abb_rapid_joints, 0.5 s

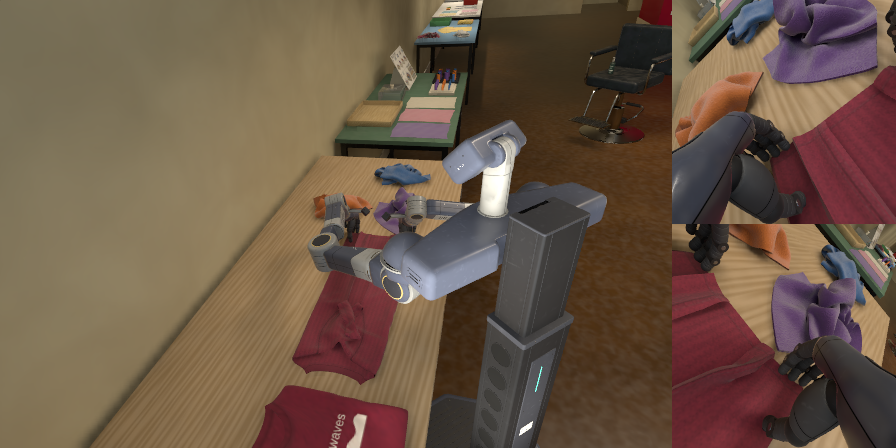R joints 27 63 -79 96 26 -98 80, 535 -109 844, 0 0 -100, 92 -40 0, 51, tips 15 14 124, 21 80 125, 4 80 125, -13 80 122, -28 82 109. L joints 13 79 -82 44 90 -53 -22, 681 39 844, -1 0 -100, -68 74 0, 52, tips 15 -14 124, 21 -80 126, 4 -80 126, -12 -81 121, -28 -83 109. Torso joints 499. Base. Camera -575 688 1801, 77 -35 -54, -47 -88 -9
T_ROB_R: MoveAbsJ [26.6,63.0,-79.1,95.9,26.0,-98.2,80.1], vmax, fine, tool0;
T_ROB_R: g_MoveTo 51.3;
T_ROB_R: Set_thumb [14.6,13.8,124.5];
T_ROB_R: Set_index [21.2,80.0,125.2];
T_ROB_R: Set_middle [3.8,80.2,125.2];
T_ROB_R: Set_ring [-12.7,80.2,122.0];
T_ROB_R: Set_little [-27.6,82.4,109.3];
T_ROB_L: MoveAbsJ [13.5,79.3,-81.8,43.5,90.0,-53.0,-22.5], vmax, fine, tool0;
T_ROB_L: g_MoveTo 51.6;
T_ROB_L: Set_thumb [15.0,-13.6,124.2];
T_ROB_L: Set_index [21.2,-80.2,125.8];
T_ROB_L: Set_middle [3.8,-80.0,125.6];
T_ROB_L: Set_ring [-12.2,-80.9,121.5];
T_ROB_L: Set_little [-28.0,-83.1,109.5];
Set_torso [498.7];
Set_base [0.0,0.0,0.0];

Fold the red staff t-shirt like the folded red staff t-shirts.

T_ROB_R: MoveAbsJ [26.9,62.0,-79.9,95.3,25.1,-97.0,80.2], vmax, fine, tool0;
T_ROB_R: g_MoveTo 51.4;
T_ROB_R: Set_thumb [14.7,13.6,124.5];
T_ROB_R: Set_index [21.2,80.2,125.2];
T_ROB_R: Set_middle [3.8,80.2,125.1];
T_ROB_R: Set_ring [-12.7,80.4,122.0];
T_ROB_R: Set_little [-27.5,82.6,109.3];
T_ROB_L: MoveAbsJ [13.0,78.3,-81.7,42.6,89.8,-52.3,-23.3], vmax, fine, tool0;
T_ROB_L: g_MoveTo 51.8;
T_ROB_L: Set_thumb [15.1,-13.3,124.2];
T_ROB_L: Set_index [21.2,-80.3,124.8];
T_ROB_L: Set_middle [3.8,-80.1,125.6];
T_ROB_L: Set_ring [-12.1,-81.0,121.5];
T_ROB_L: Set_little [-27.9,-83.2,109.4];
